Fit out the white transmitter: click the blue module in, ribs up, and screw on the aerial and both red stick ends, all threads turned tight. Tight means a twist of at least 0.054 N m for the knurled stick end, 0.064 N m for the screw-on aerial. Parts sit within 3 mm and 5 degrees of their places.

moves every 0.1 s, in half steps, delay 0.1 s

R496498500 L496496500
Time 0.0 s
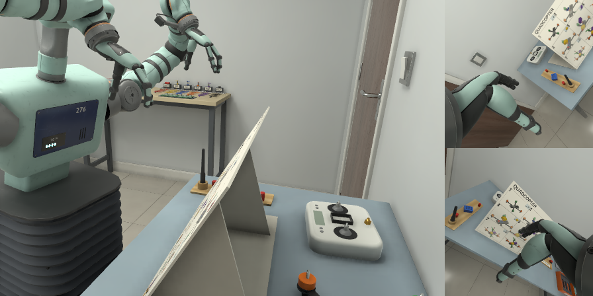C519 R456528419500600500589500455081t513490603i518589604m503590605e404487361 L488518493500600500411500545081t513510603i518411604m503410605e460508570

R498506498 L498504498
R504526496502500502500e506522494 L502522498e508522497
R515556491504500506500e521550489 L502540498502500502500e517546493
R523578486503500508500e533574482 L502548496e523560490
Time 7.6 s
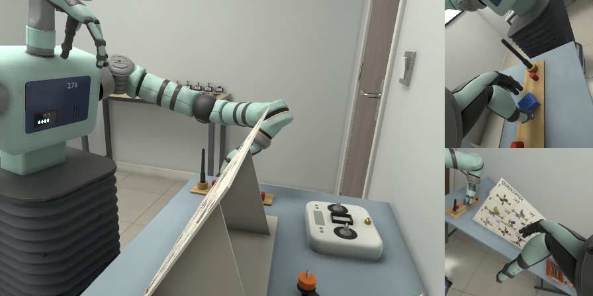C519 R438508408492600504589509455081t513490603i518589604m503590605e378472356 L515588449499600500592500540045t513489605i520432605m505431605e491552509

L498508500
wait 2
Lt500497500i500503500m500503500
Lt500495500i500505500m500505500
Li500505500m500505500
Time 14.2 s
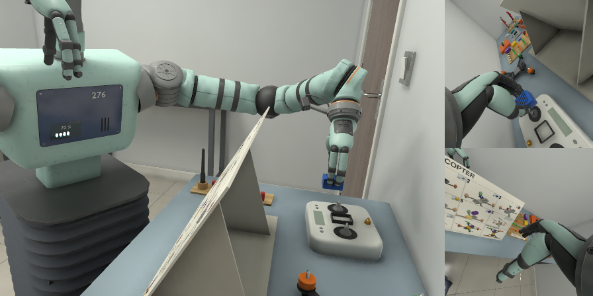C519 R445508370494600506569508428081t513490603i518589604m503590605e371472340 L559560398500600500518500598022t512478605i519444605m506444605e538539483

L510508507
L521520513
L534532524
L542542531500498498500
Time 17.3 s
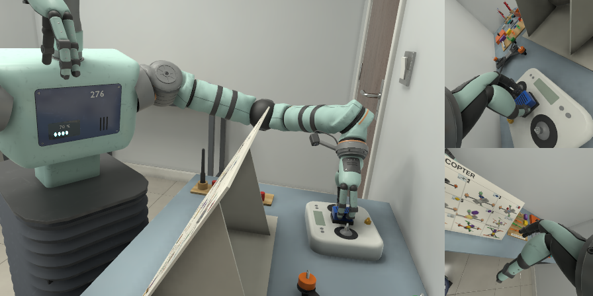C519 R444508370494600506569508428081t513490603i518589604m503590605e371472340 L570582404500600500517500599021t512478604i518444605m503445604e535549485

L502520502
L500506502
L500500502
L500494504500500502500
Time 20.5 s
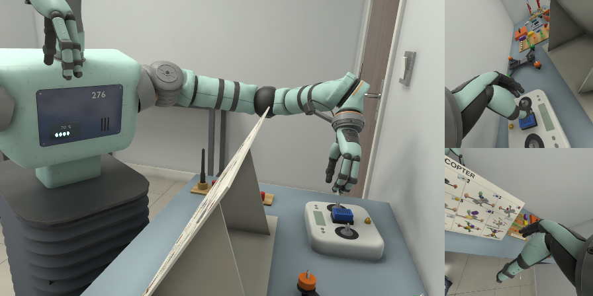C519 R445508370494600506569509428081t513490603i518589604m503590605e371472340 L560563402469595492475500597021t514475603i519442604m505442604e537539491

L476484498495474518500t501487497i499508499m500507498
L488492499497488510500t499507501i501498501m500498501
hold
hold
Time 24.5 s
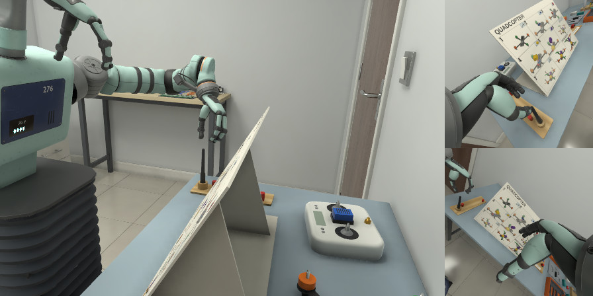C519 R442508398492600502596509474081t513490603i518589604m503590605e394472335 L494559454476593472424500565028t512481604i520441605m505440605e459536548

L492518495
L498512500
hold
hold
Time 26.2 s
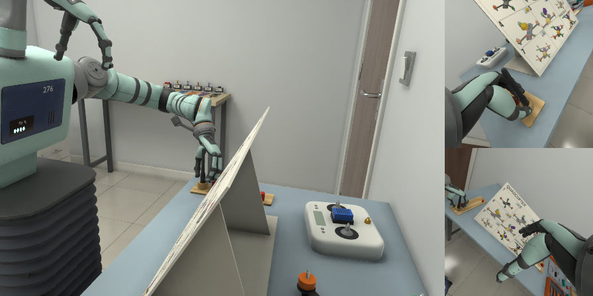C519 R442508398492600502596509474081t513490603i518589604m503590605e394472335 L493587455475593472424500565028t512481604i520441605m505440605e453553549

hold
Lt500498500i500502500m500503500
Lt500496500i500504500m500505500
Li500504500
Lt500497500i500504500m500505500
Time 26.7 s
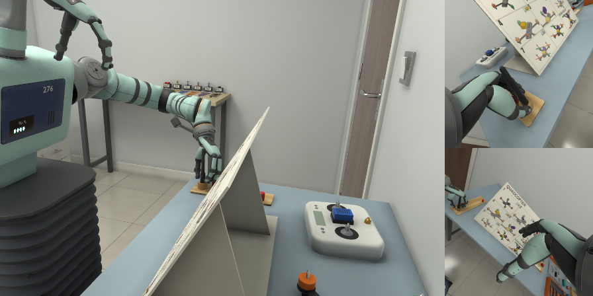C519 R442508398492600502596509474081t513490603i518589604m503590605e394472335 L493588455475593472424500565021t513478604i520444605m505444605e454553549

Lt500497500i500504500m500505500
Lt500497500i500504500m501500500
Lt500497500i500504500m500498500
Lt500497500i500505500m500498500
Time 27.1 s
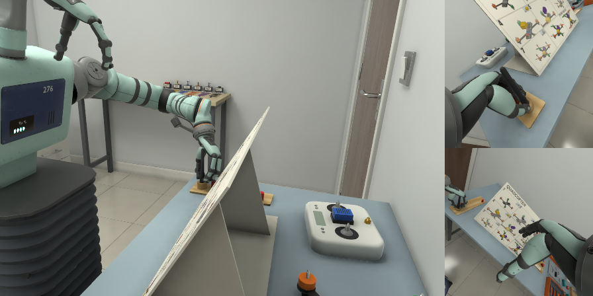C519 R442508398492600502596509474081t513490603i518589604m503590605e394472335 L493588455475593472424500565015t513475604i520448605m506446605e454553549

Lt500497500i500505500
Lt500497500i500505500
Lt500501500i500501500m500501500
Lt500496499i499502499m500503499
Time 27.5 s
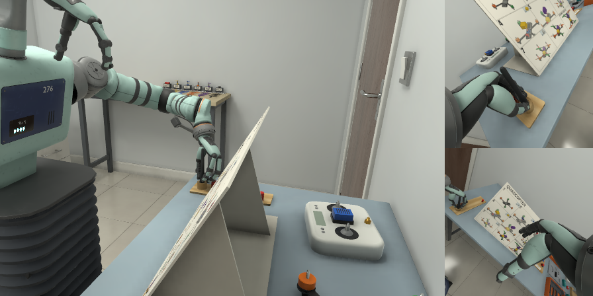C519 R442508398492600502596509474081t513490603i518589604m503590605e394472335 L493588455475593472424500565013t513474604i520452606m505445605e454553549

Lt501492497i499503498m500504498
Lt501491497i499504498m500504498
Lt501492498i499505498m500503499
Li499506498
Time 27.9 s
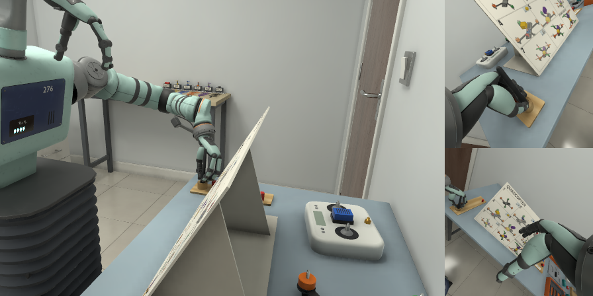C519 R442508398492600502596509474081t513490603i518589604m503590605e394472335 L493588455475593472424500565008t512471603i520451605m505449604e454553549

hold
Lt502493498i499507498
Lt502492498m500502500
L498494500
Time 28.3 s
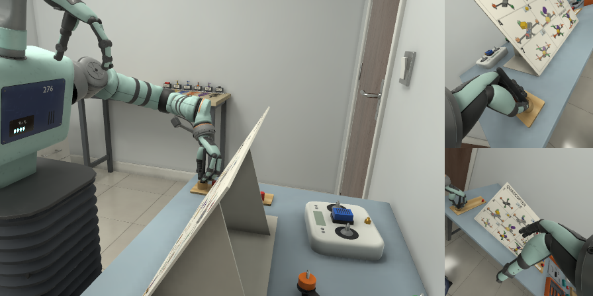C519 R442508398492600502596509474081t513490603i518589604m503590605e394472335 L493588455475593472424500565007t512471604i521452605m506450604e454553549

L498478500m500503499
L500458500
L500430498500498500500t503491498i498507498
L502406498500494500500
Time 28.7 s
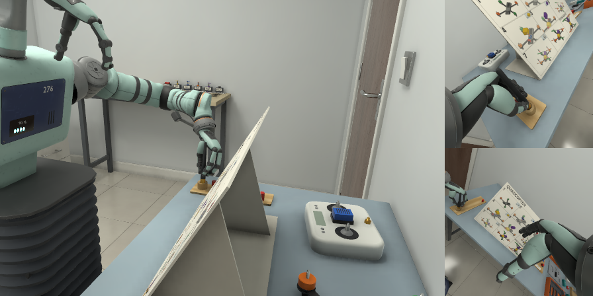C519 R442508398492600502596509474081t513490603i518589604m503590605e394472335 L494579455476593472424500565007t512471604i521452605m506450604e455548549

L510396501500484500500
L518398499500472500500
L534412498502448500500
L550426497502424500500
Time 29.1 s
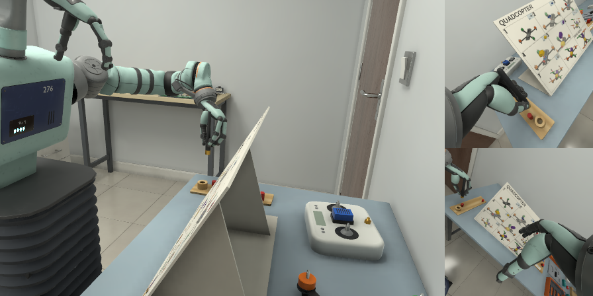C519 R442508398492600502596509474081t513490603i518589604m503590605e394472335 L499558455483593468411499545007t512471604i521452606m506450604e460534548

L558440496502408500500
L556452496500404500500
L540456499498412498500
L520456503498424496500
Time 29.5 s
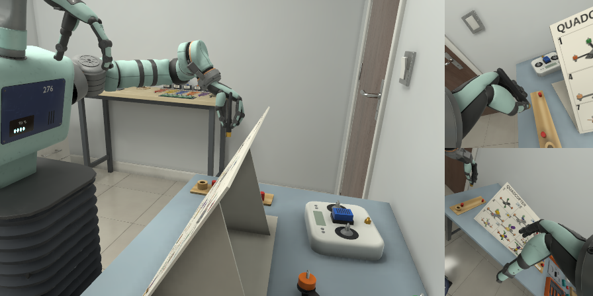C519 R442508398492600502596509474081t513490603i518589604m503590605e394472335 L512546455509593464404498472007t512471604i521452606m506450604e468522537

L508464505500444496500
L502476502500466498500
L500488502500484498500
hold
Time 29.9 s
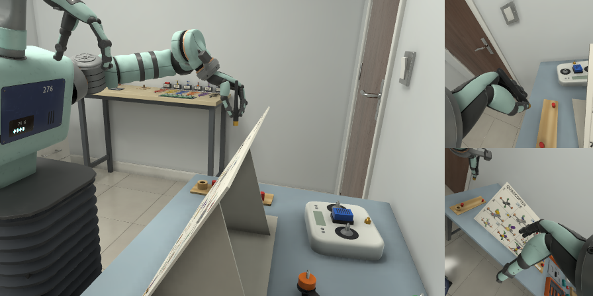C519 R442508398492600502596509474081t513490603i518589604m503590605e394472335 L513542455519593467413500451007t512471604i521452606m506450604e471515531

hold
hold
Lt504491497i498508497m499503499
hold
B502499500
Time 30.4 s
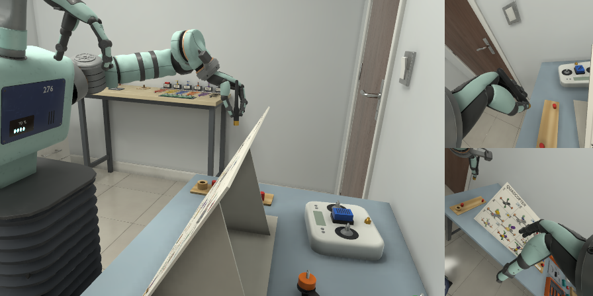C519 R442508398492600502596509474081t513490603i518589604m503590605e394472335 L513542455519593467413500451007t513471604i521452606m505450604e471515531

B509497500
B518494499
B528491499
B537488499
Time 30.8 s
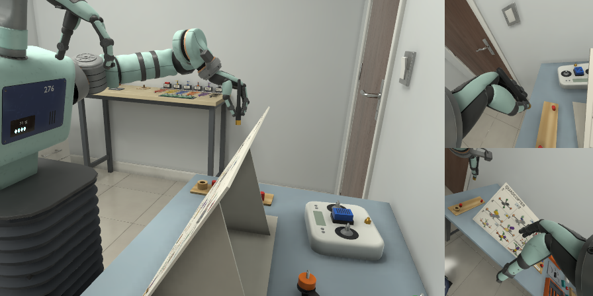C519 R445508396492600502596508473081t513490603i518589604m503590605e400472330 L517542453519592467413500451007t513471604i521452606m505451604e477516526

B544485499
B550483498
B555482498
B558481498
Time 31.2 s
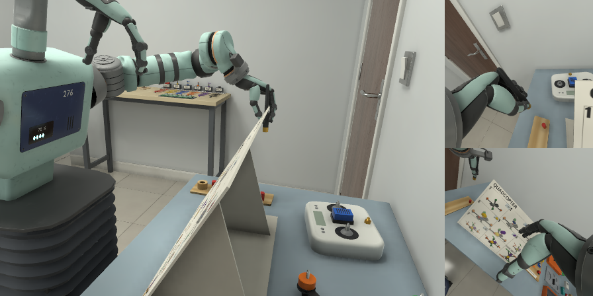C519 R464508383492600503596509473081t513490603i518589604m503590605e418472318 L536542439518593467412500452007t513471604i521452606m505451604e497515513

B560479498
B561479498
B560480498
B557481498
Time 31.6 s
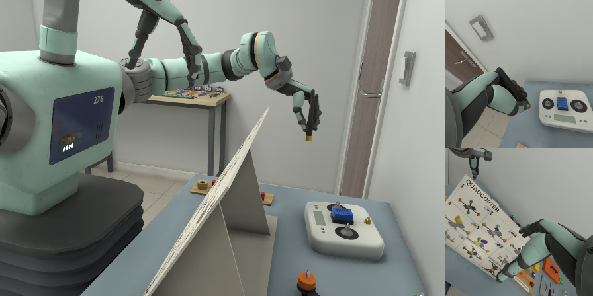C519 R490508364492600503596509472081t513490603i518589604m503590605e441472301 L562542420518593467412500452007t513471604i521452606m505451604e520515496

B552483498
B547485498
B540487498
B532489499
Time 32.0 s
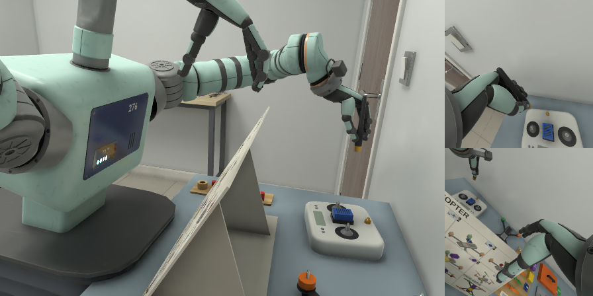C519 R506508352492600503596509472081t513490603i518589604m503590605e458472289 L579542408518593467412500453007t513471604i521452606m505451604e539515483

B523492499
B513495500
Lt502491497
hold
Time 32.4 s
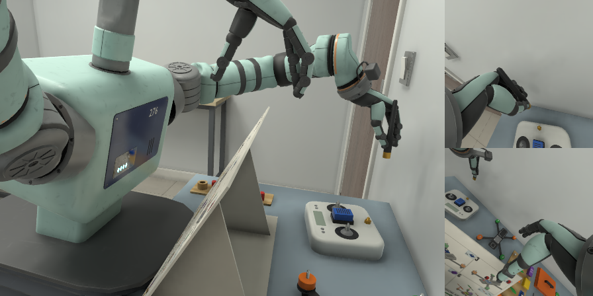C519 R514508346492600503596509472081t513490603i518589604m503590605e464472284 L586542402518593467412500453007t513471604i521452606m505451604e545515479

hold
hold
hold
hold
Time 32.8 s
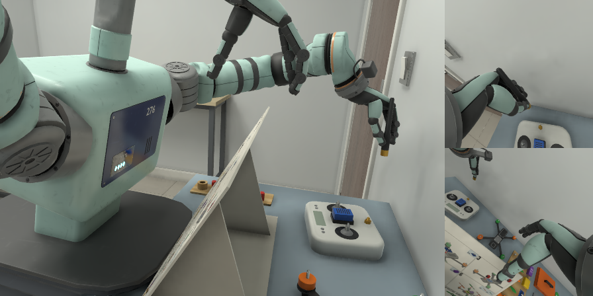C519 R513508347492600503596508472081t513490603i518589604m503590605e464472285 L585542403518593467412500453007t513471604i521452606m505451604e545515479

hold
hold
hold
hold
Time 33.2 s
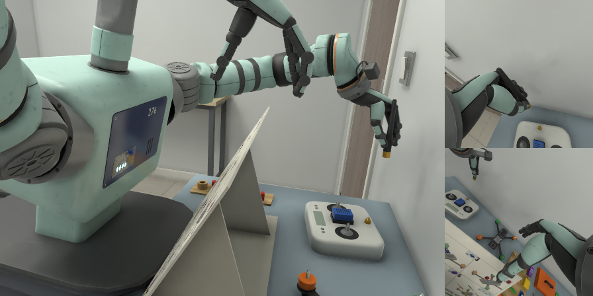C519 R513508347492600503596509472081t513490603i518589604m503590605e464472285 L586542403518593467412500453007t513471604i521452606m505451604e545515479

L496518500
L494542500
L490568499
L486588499
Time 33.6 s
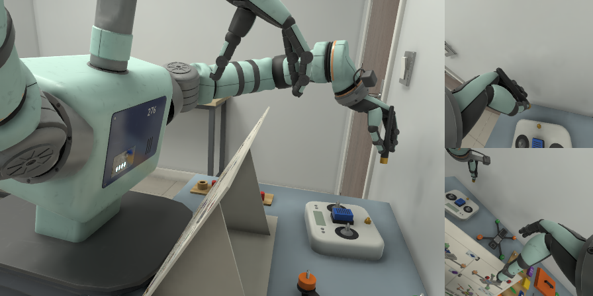C519 R513508347492600503596509472081t513490603i518589604m503590605e464472285 L585549403518593467412500453007t513471604i521452606m505451604e545520480

L486592501
L488584501
L492562499t502491497i497509496
L496540500
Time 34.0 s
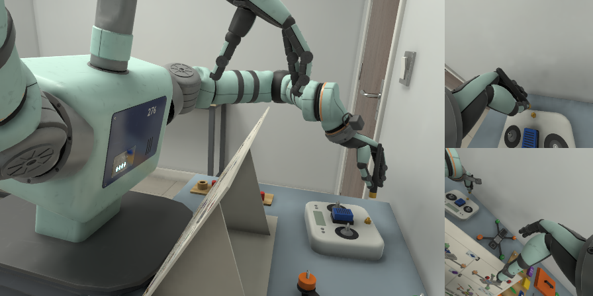C519 R513508347492600503596509472081t513490603i518589604m503590605e464472285 L583570403518593467412500453007t513471604i520453605m505451604e545530480

L498526500
L498516500i499508497
L498508500
hold
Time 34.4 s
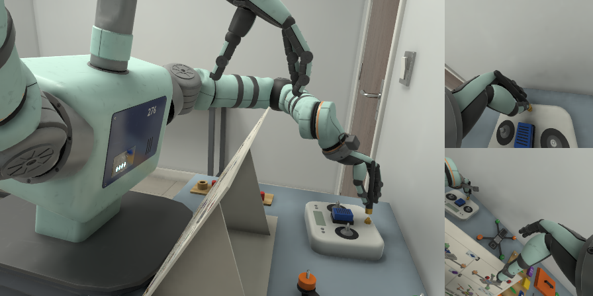C519 R513508347492600503596509472081t513490603i518589604m503590605e464472285 L583574403518593467412500453007t512472604i520453605m505451604e544533480

hold
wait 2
L498496502
hold
hold
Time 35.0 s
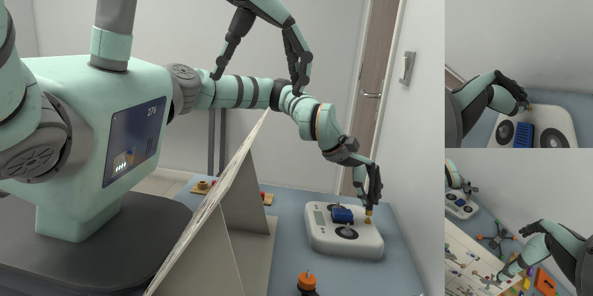C519 R513508347492600503596509472081t513490603i518589604m503590605e464472285 L583575403518593467412500453007t512471604i520453605m505451604e544533480

L500496500
hold
L498496500
hold
L498498500504500502500
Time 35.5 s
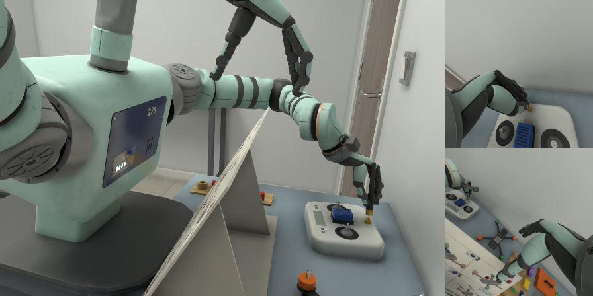C519 R513508347492600503596509472081t513490603i518589604m503590605e464472285 L583574403518593467412500453007t512471604i520453605m505451604e544533480

L502500500506500502500
L504500500506500502500
L502500500506500502500
L502500502506500502500
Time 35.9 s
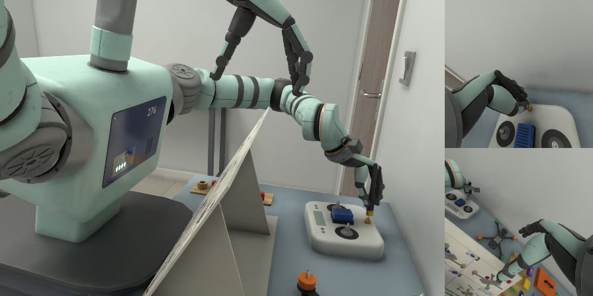C519 R513508347492600503596509472081t513490603i518589604m503590605e464472285 L584575403516594471412500453007t512471604i520453605m505451604e545533478

L500498502504500502500
L500498500502500502500
hold
L498498500502500500500
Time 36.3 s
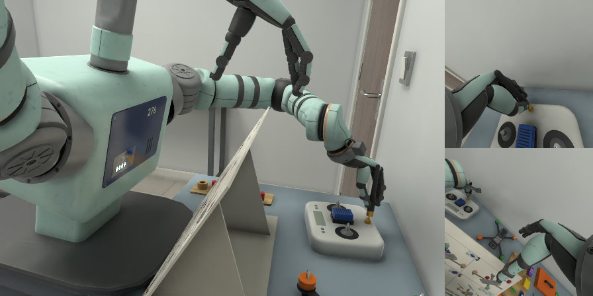C519 R513508347492600503596509472081t513490603i518589604m503590605e464472285 L584576403514595473412500453007t512471604i520453605m505451604e546532478

hold
hold
L496500500
L494504500
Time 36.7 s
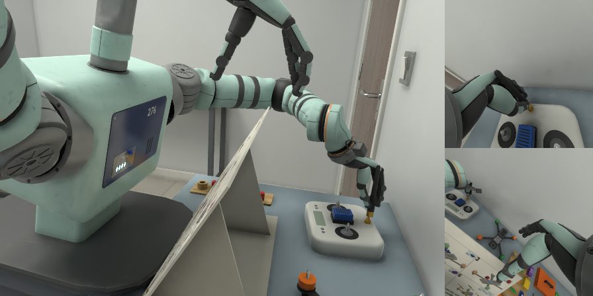C519 R513508347492600503596509472081t513490603i518589604m503590605e464472285 L584576403514595474412500453007t512471604i520453605m505451604e546533477

L496504500
L498504500
L498504502
L498502502
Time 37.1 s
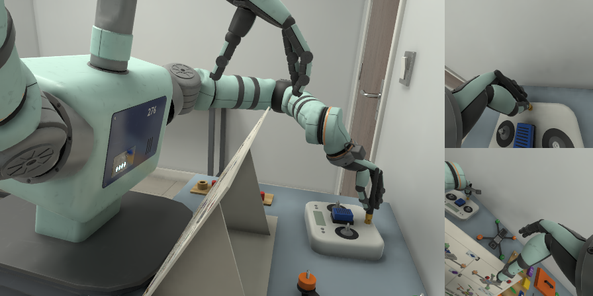C519 R513508347492600503596509472081t513490603i518589604m503590605e464472285 L584578403514595474412500453007t512471604i521453605m505451604e546534477

hold
hold
L498492500
L498486500
L498484502
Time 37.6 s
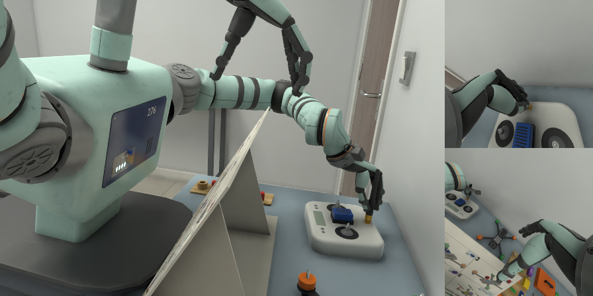C519 R513508347492600503596509472081t513490603i518589604m503590605e464472285 L584578403514595474412500453007t512471604i521453605m505451604e546533477

L496484502
hold
hold
hold
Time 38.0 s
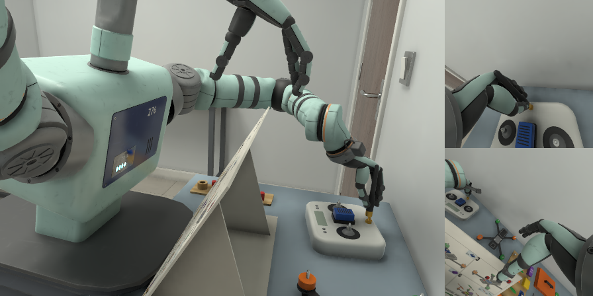C519 R513508347492600503596509472081t513490603i518589604m503590605e464472285 L583576403514595474412500453007t512471604i521453605m505451604e546532478

hold
hold
L500496500502500498500
L502494500504500498500
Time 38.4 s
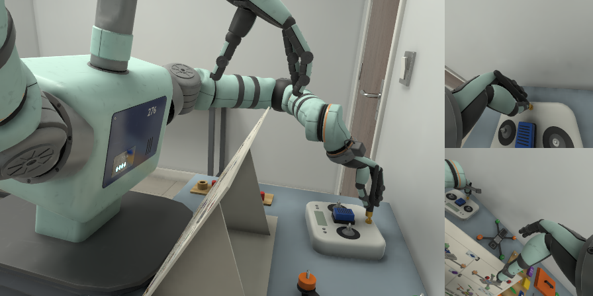C519 R513508347492600503596509472081t513490603i518589604m503590605e464472285 L584576403514595474412500453007t512471604i521453605m505451604e546532477

L502494500504500498500
L502496500504500498500
L500496500504500498500
hold
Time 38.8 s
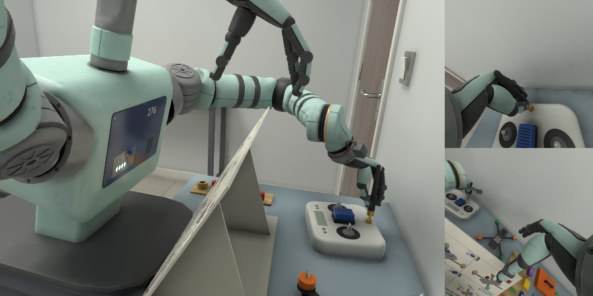C519 R513508347492600503596509472081t513490603i518589604m503590605e464472285 L585575403516596477412503453007t512471604i521453605m505451604e546532476

hold
L498502500
L498506500
L498506500
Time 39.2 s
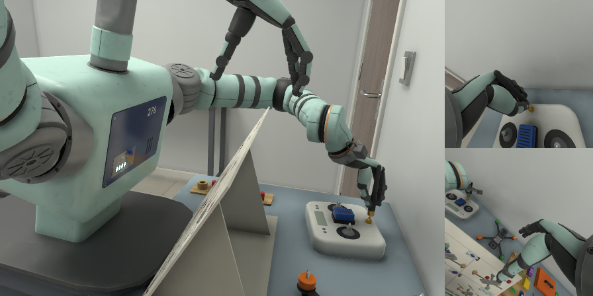C519 R513508347492600503596509472081t513490603i518589604m503590605e464472285 L585576403516596477412504453007t512471604i521453605m505451604e546532476

L498506500
L496506500
L496504502
Lt504491497
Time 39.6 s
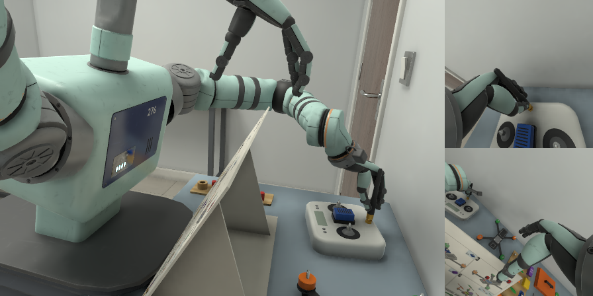C519 R513508347492600503596509472081t513490603i518589604m503590605e464472285 L584578403516596477412504453006t512471604i521453605m505452604e546533476

hold
hold
L500498500500520500500
L500498500500542500500
L500498502500558500500
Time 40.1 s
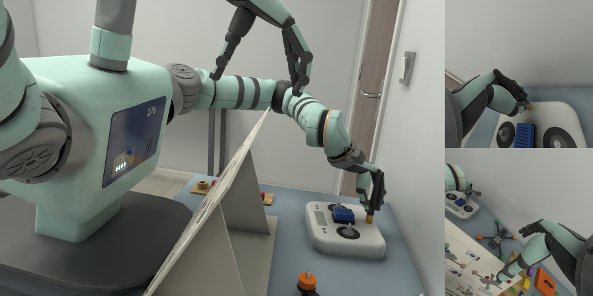C519 R513508347492600503596509472081t513490603i518589604m503590605e464472285 L585578403512596475406503467007t513471604i521453605m505452604e544534480

L502500502500572500500
L502500500500578500500
L500498500500578500500
L500500500498578500500t501491497
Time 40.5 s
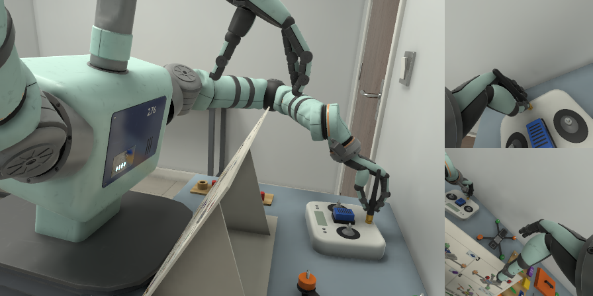C519 R513508347492600503596509472081t513490603i518589604m503590605e464472285 L585578403499596473401503515007t514471604i521453605m505452604e538534491

L500500498498578500500
L500498498500578500500
L500498498500578500500
L500498498498578500500t501492498
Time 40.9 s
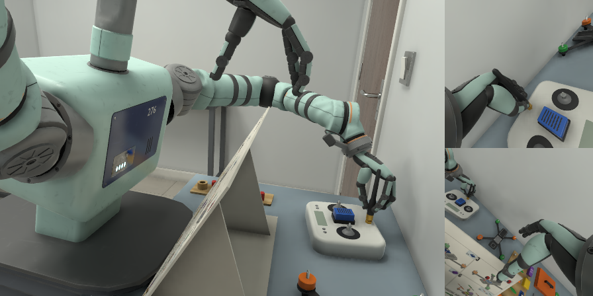C519 R513508347492600503596509472081t513490603i518589604m503590605e464472285 L585578403484596479426503568006t514471604i521453605m505451604e538534492

L500498498498576500500
L498498498498566500500
L496498498500550500500
L496498498500530500500
